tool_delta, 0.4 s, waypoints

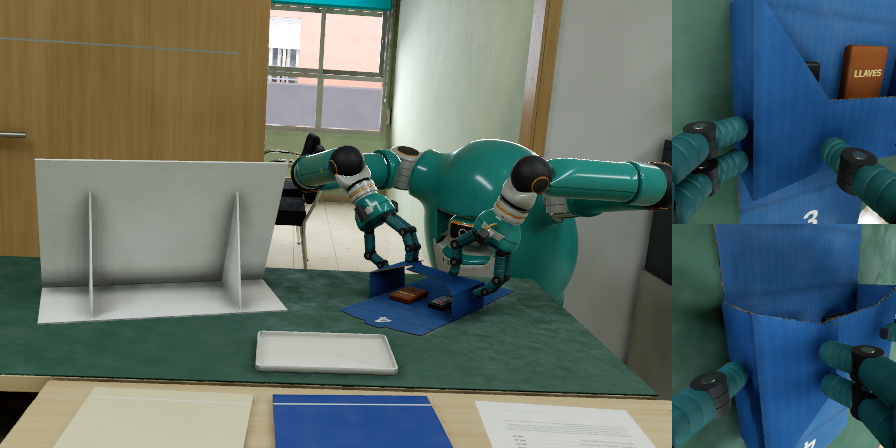R 151 385 1435, 50 78 -39, 62 -63 -47, 45, tips 0 -32 145, 12 30 147, -12 31 146. L 275 385 1340, -34 91 26, -72 -42 56, 45, tips 0 32 146, 12 -30 147, -12 -31 147. Base. Camera 447, 1 21 98, 100 -6 0

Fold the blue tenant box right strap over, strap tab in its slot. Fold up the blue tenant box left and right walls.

R500500509513500500499t500500500i500500500m500500500 L500500500500500500501t500500500i500500500m500501501 B500500500
